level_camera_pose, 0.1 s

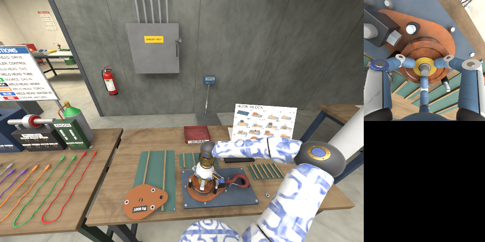R 114 687 379, -1 100 0, -97 -1 -26, 41, tips 0 -28 133, 25 15 133, -25 14 133. Base. Camera 743, 0 60 80, 100 0 0
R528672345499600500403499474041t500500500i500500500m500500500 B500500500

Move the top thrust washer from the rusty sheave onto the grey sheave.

R528669345499600500403499474027t500507497i493495496m508496496
